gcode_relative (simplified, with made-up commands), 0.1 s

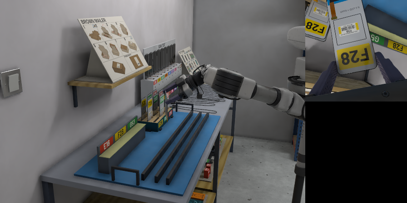R 737 -319 224, 83 -19 -52, -6 91 -42, 71. Camera 894 1137 632, -6 -96 -28, -100 6 -1

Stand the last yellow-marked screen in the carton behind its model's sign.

G91 G1 X4.6 Y-25.3 Z-0.1 A4.6 B-1.7 C-5.1 S67.3
